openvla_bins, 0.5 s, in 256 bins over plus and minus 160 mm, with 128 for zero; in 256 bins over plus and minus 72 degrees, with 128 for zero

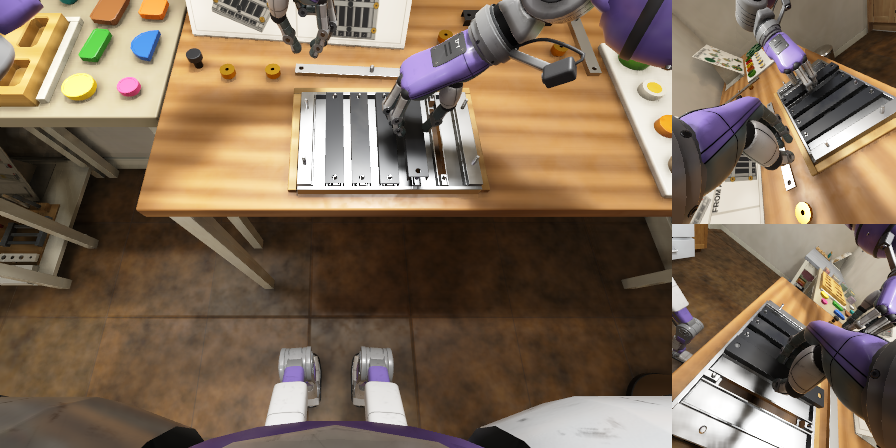R 123 -155 478, 0 36 93, -100 0 0, 25, tips 15 28 124, 24 67 125, 6 67 125, -10 42 56. L -48 -276 469, 0 36 93, -100 -3 2, 12, tips 15 -34 124, 24 -60 125, 6 -60 125, -10 -40 66. Base. Head 0 69. Camera 435, 0 -36 -93

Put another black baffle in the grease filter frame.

129 133 137 128 128 127 27 128 128 128 128 128 128 128 128 128 128 128 128 128 128 128 128 128 128 32 128 128 128 128 128 128 128 128 128 128 128 128 128 128 128 128 128
